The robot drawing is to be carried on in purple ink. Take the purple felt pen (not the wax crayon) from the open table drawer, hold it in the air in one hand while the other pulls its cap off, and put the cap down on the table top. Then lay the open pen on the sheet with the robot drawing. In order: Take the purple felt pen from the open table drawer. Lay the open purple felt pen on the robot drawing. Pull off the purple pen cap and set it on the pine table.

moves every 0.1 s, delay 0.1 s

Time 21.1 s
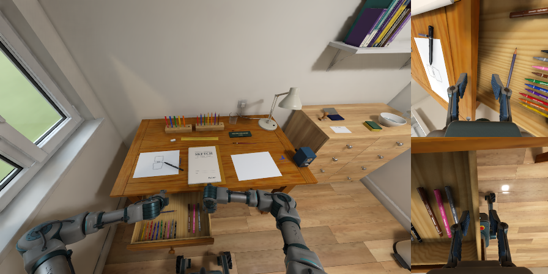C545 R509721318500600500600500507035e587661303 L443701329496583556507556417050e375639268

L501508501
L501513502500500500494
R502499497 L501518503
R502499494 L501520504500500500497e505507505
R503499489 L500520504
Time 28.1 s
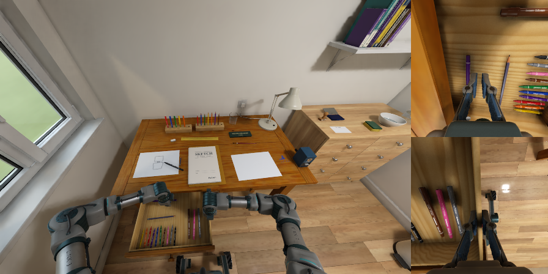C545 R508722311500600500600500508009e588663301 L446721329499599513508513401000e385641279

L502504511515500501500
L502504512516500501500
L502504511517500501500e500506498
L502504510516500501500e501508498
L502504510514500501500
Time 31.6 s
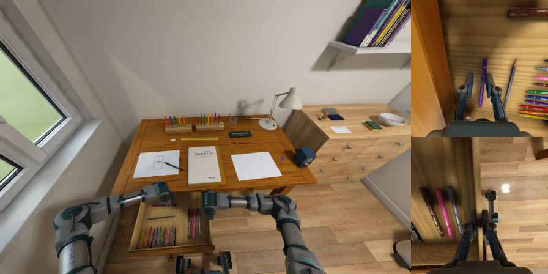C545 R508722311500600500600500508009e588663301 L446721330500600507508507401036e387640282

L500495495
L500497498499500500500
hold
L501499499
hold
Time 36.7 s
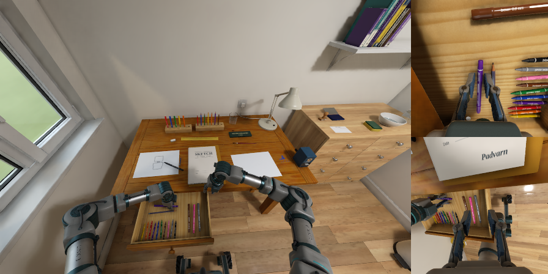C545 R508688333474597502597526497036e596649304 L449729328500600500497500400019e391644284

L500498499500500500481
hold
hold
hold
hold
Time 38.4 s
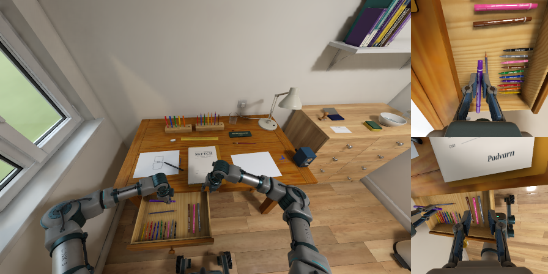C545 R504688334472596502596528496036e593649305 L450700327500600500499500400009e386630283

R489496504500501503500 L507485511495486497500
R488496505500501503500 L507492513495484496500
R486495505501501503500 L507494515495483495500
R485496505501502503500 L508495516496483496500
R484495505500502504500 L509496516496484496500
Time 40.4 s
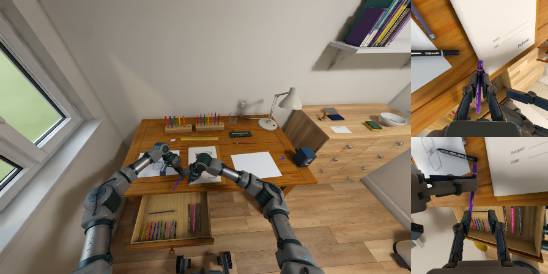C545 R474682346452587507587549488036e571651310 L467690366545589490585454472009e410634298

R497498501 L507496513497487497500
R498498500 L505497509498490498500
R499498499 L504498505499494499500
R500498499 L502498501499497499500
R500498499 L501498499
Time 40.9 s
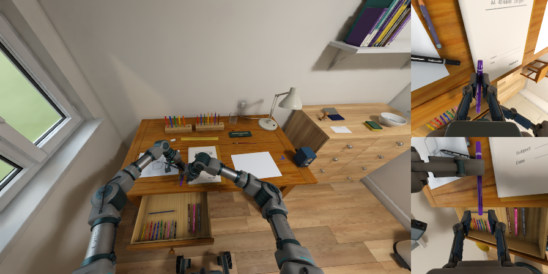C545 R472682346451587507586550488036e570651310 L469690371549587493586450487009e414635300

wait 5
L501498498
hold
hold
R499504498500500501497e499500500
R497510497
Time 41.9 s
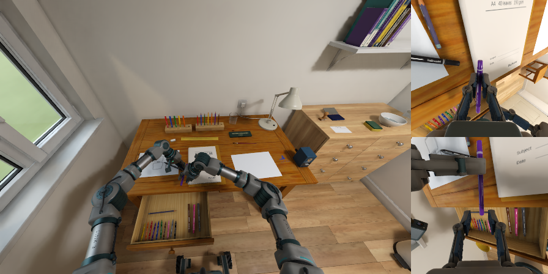C545 R472682346451587507586550488036e570651310 L469690371550586493586450488009e414635300

R494515496500500500493
R492517496
R493515498
R495510499
R498504499
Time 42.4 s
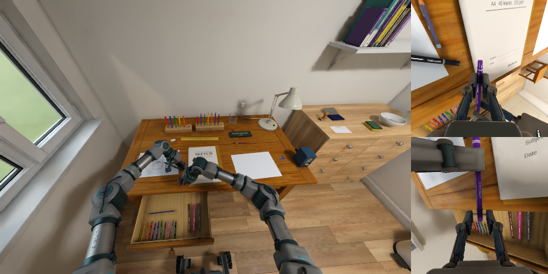C545 R468690345451587506586550488028e567655309 L469690371550586493586450488009e414635300

hold
R501499499
R501499499501500500472
hold
hold
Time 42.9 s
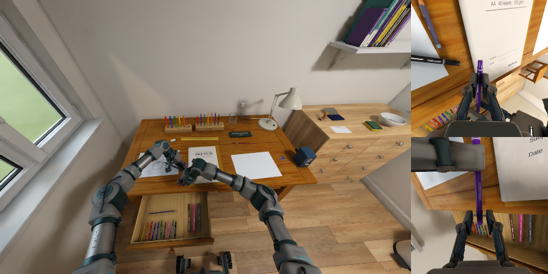C545 R468692345451587507586550488019e567655308 L469690371550586493586450488009e414635300

hold
hold
hold
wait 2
R501498497
R500498494
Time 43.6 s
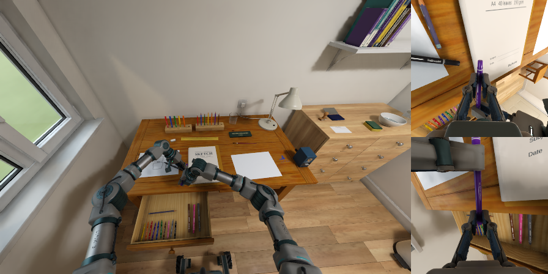C545 R468691345451587507586550488011e567655308 L469690371550586493586450488009e414635300

R499498489
R498498485
R499498484
R499499483 L501498498
R499499484
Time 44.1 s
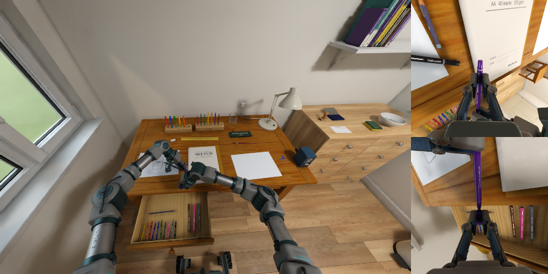C545 R467691338450587507586550488011e568657308 L469690371550586493586450488009e414635300

R499498487
hold
R500499497
hold
hold
R504498504500500499500 L498497499501502501500
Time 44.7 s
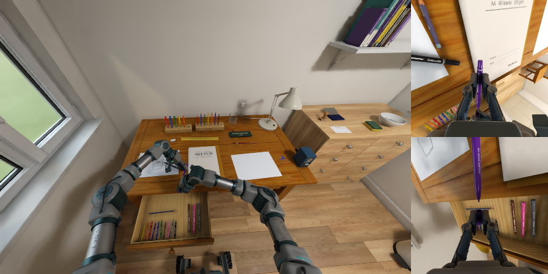C545 R466692335450587507586550488011e569658307 L469690371550586493586450488009e414635300

R508498510499500498500 L496497499502504502500
R513498519499500496500 L491496499503508503500
R518498528499500495500 L487495499503511504500
R523498536499500493500 L483494499504514505500
R527499540499500492500e493481508 L481495499505515505500
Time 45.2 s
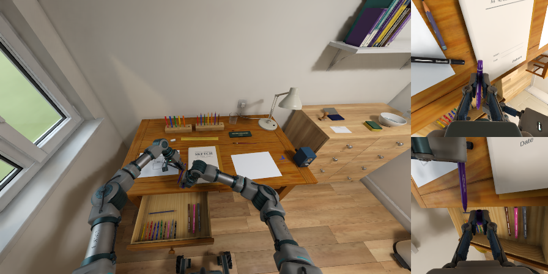C545 R472692345456590505589544487011e568653309 L464688371544589491585455474009e414633300

R530498539500500491500 L481495499505516505500
R535497536500500491500 L481496500505516506500
R541497528499500491500 L481496500505516506500
R546497520499501490500 L481497500505516506500
R550496512499500490500 L481497500505516505500
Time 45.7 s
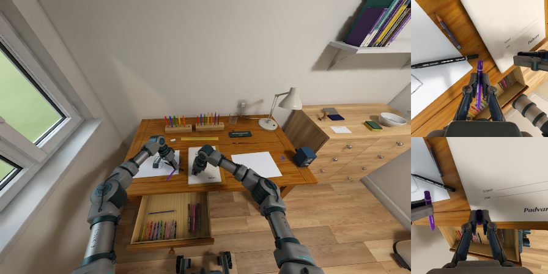C545 R491691364472596503595528487011e569645312 L453687371532594488577467445009e414630300

R552496506499500491500 L481498501505516505500
R552496503499500491500e523491498 L481499502505516506500
R552496503499500491500e522490498 L482499501505516506500
R552496502498500491500e521492497 L481500501505516506500
R551498502498500491500e519494496 L481501502505516505500
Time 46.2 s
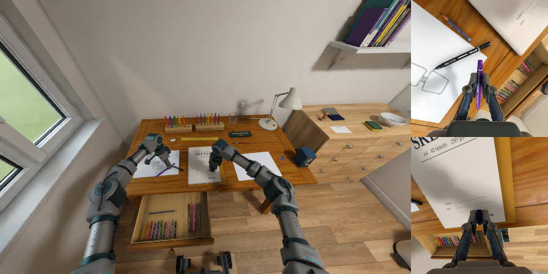C545 R519690368489599502598512486011e583641310 L442687373519598489559480422009e413629300

R547502502499500492500 L481502503505516505500
R542508501499500493500 L481502503505515505500
R534516500 L482503503505515505500e502498501
R526519501 L482503504506516506500
R517516501 L483503504505515505500
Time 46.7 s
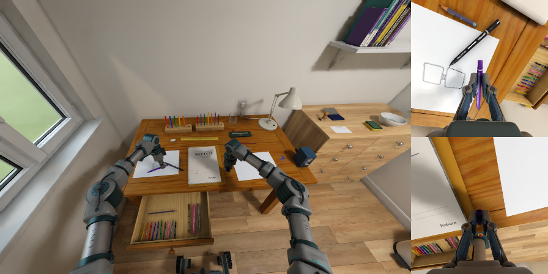C545 R541695370500600500599500486011e592642307 L431690375507600494534492406009e411627299

R510511499 L485503503504512504500
R504505498 L489502501503509503500
R501500499 L494500500502506502500
hold
L500498498501500500500
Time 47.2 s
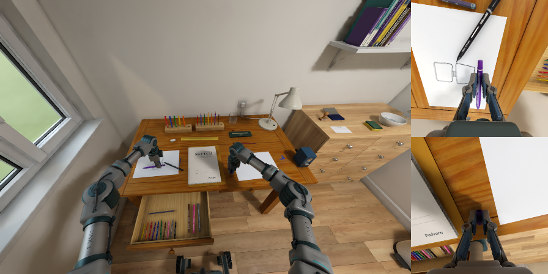C545 R545700370500600500599500486011e594643306 L425691377500600500517500401009e410628299

L500498498
hold
hold
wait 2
R499498498
hold
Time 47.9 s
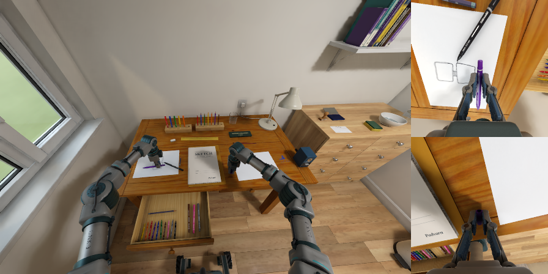C545 R545700370500600500599500486011e594643306 L425691377500600500517500402009e409628298

hold
hold
R500500499
R499502499
R499503499
R499502499
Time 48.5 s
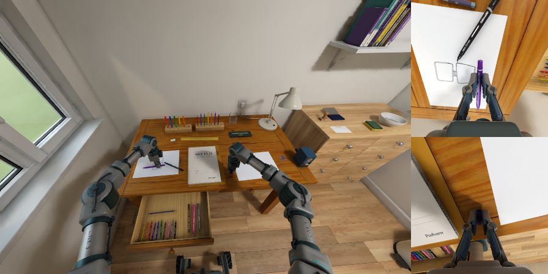C545 R544701370500600500599500486011e593644306 L425691377500600500517500402009e409628298

R499502498
R499502498
R500502499
R500502499
R500502499
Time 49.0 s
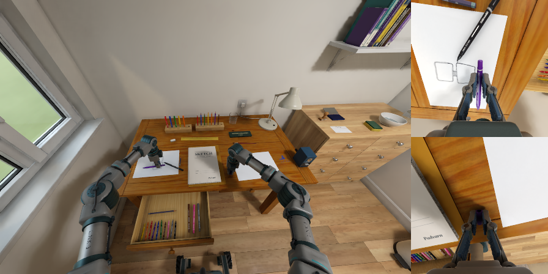C545 R544703370500600500599500486011e593645306 L425691377500600500517500402009e409628298

R500501499
R501501499
R501502499
R500498499
hold
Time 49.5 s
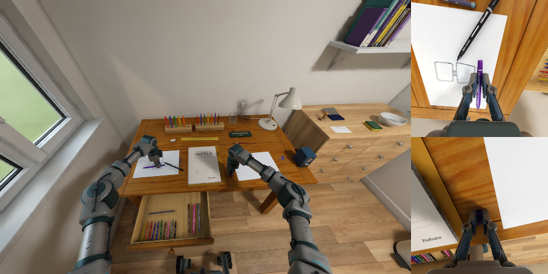C545 R544704370500600500599500486011e593645306 L425691377500600500517500402009e409628299

hold
hold
hold
hold
R501498498500500500512 L500503498
R501497498 L500508498
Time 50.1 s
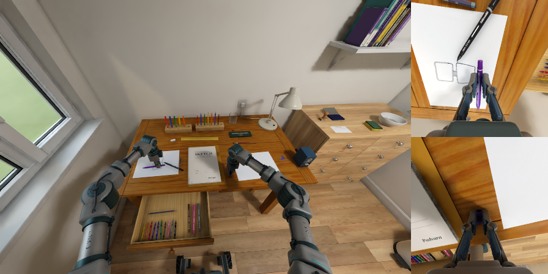C545 R543704370500600500599500486011e593645306 L425691377500600500517500402009e409628298

R500494499 L501514498
R500488499500500500507 L501518498
R499478496 L501516498
R499471493500500500523 L500509499
R497468489 L500505498
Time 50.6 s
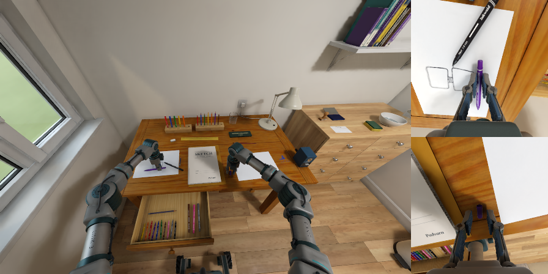C545 R543697369500600500599500486032e594642306 L425700377500600500517500402009e411632299

R497471486500500500522 L500504497
R497479488 L500502498
R498487492
R499493496
hold
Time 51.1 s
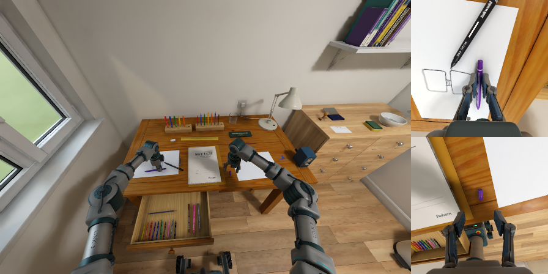C545 R542686364500600500599500486060e597639305 L425702377500600500517500402009e411634299

hold
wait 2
L501498498500500500512
hold
hold
L500498498
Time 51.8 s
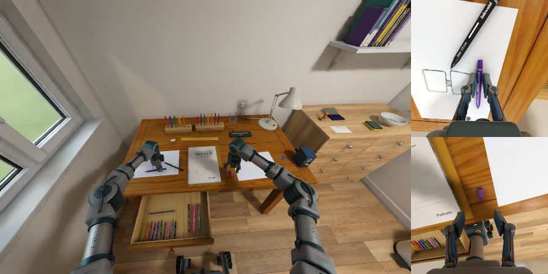C545 R542686364500600500599500486060e597639306 L425702377500600500517500402022e411634299

L500497498
L500493498
L500488498500500500507
L501479496
L503471493500500500530
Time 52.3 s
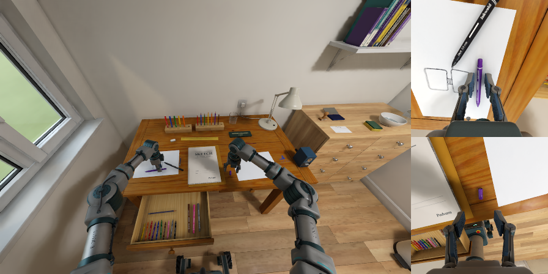C545 R542686364500600500599500486060e597639305 L425699377500600500517500402026e409631298

L505468488
L506471486500500500523e489484495
L505479488
L503486492
L502493495
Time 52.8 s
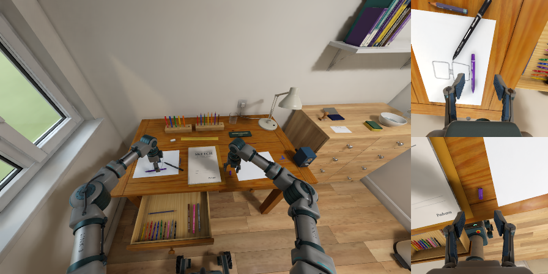C545 R542686364500600500599500486060e597639306 L427685372500600501517501402060e402624295

R500498499
hold
hold
hold
hold
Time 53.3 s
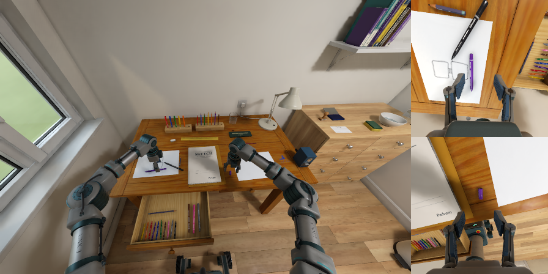C545 R542686364500600500599500486060e597639306 L428684371500600500517500402060e402624295

hold
hold
hold
hold
hold
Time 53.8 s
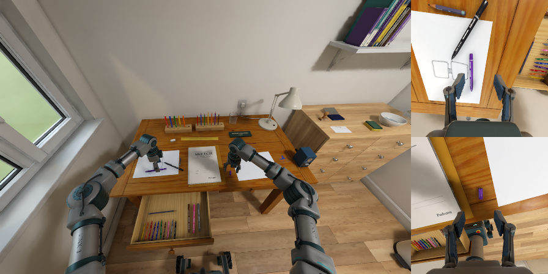C545 R542686364500600500599500486060e597639306 L428684371500600500517500402060e402624295

done
